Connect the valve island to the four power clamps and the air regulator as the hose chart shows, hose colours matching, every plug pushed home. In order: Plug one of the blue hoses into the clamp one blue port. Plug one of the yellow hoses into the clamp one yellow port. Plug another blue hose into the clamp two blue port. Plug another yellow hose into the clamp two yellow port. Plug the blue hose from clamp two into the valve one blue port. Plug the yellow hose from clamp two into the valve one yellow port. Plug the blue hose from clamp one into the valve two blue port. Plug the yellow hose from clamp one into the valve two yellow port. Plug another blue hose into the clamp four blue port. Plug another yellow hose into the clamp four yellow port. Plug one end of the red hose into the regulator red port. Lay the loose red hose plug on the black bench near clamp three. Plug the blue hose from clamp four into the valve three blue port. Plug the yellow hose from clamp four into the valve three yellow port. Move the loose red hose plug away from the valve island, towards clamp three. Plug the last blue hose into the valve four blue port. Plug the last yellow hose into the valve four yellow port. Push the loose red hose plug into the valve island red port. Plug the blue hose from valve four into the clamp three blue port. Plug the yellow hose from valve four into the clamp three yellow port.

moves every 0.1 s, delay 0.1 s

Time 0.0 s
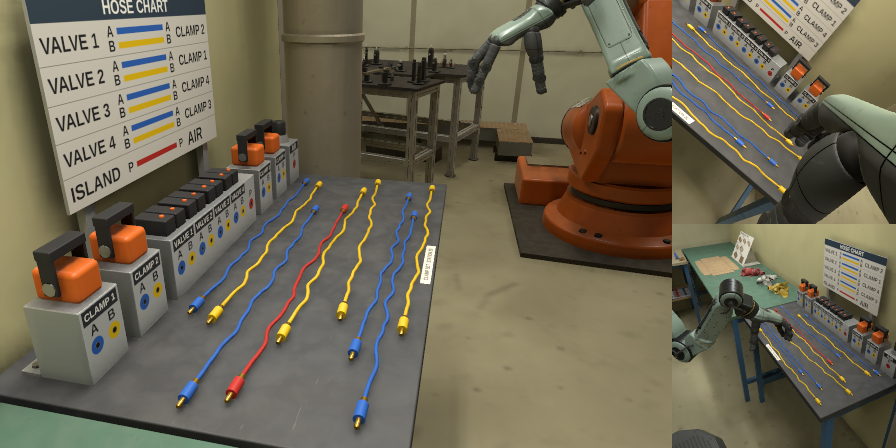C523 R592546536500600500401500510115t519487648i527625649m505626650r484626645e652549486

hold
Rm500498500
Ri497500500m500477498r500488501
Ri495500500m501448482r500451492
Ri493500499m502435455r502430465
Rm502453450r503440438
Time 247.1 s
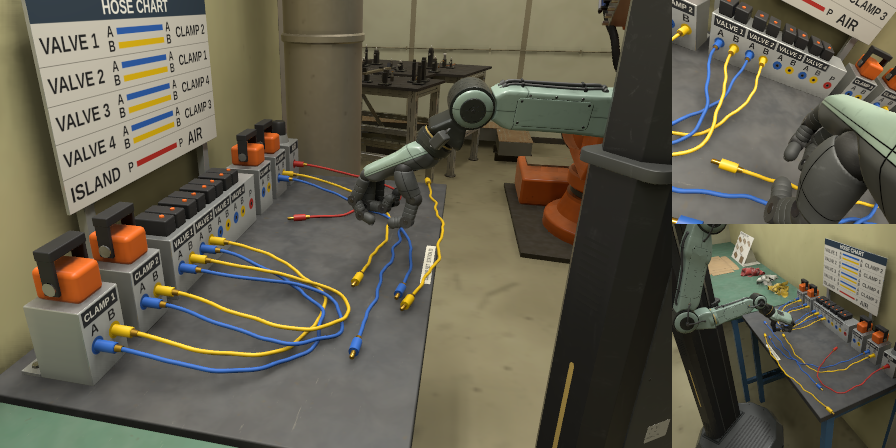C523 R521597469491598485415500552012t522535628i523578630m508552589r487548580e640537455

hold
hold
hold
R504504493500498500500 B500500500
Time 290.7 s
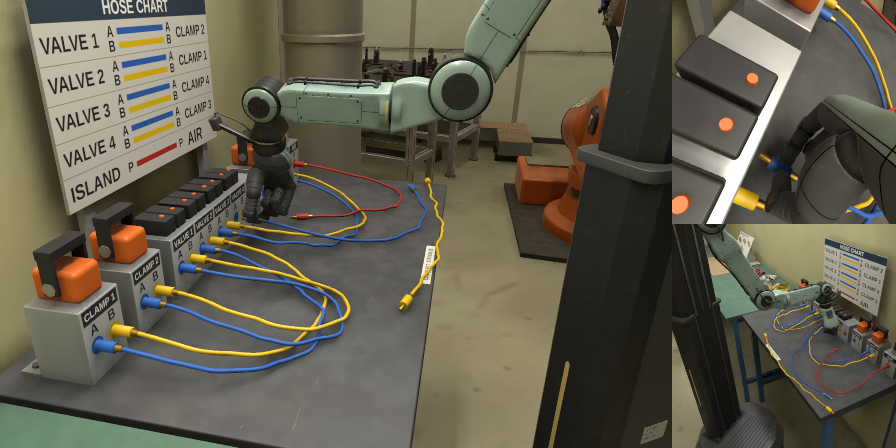C523 R460609498477590464531542585002t524541628i525568631m508555575r486553567e551536471

hold
R500500500500496501500
R500500501501492503500
R501500501501491504500
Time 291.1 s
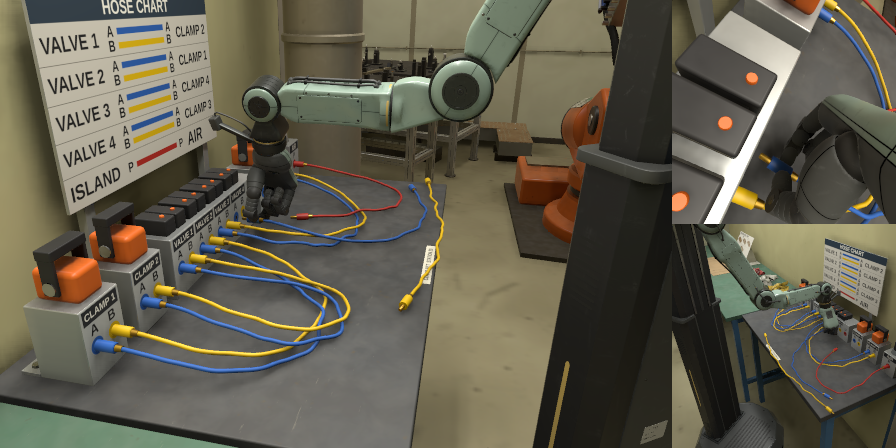C523 R460609498477590463525542587002t524541628i525568631m508555575r486553567e553537471

R501499501501491504500
R501499500
hold
hold
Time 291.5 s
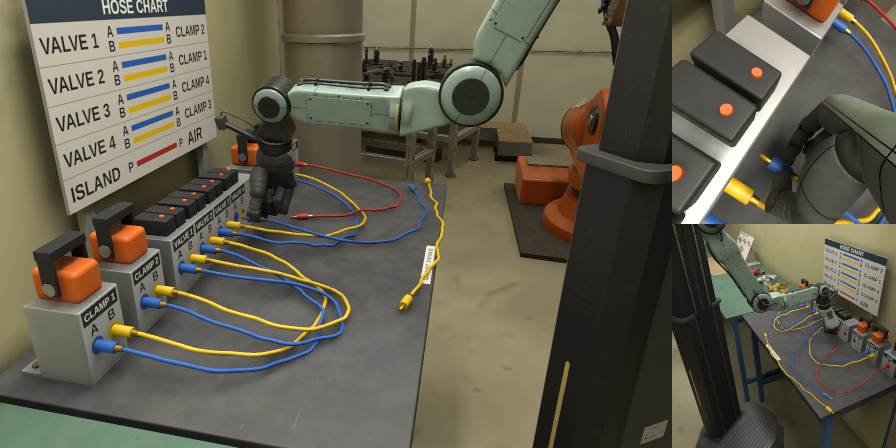C523 R461608498477590462517542589002t524541628i525568631m508555575r486553567e556538471

hold
hold
hold
R498500501500499501500
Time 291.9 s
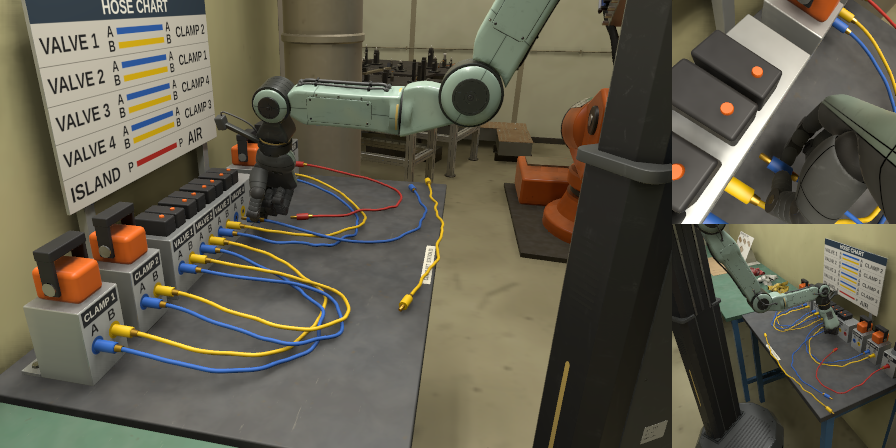C523 R460608498477590462517542589002t524541628i525568631m508555575r486553567e556538471

R495500501
R495500501
R495500501
R495499502
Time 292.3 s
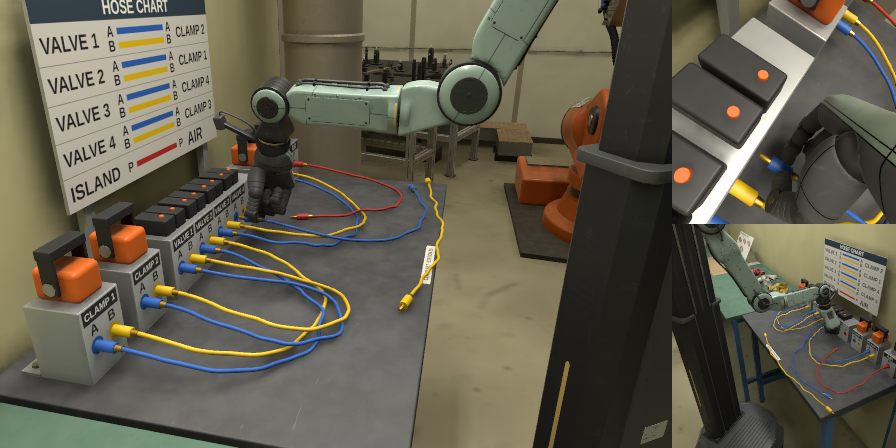C523 R459609498477589462516542589002t524541628i525568631m508555575r486553567e554538471

R495499502
R496500501
R497500501
hold
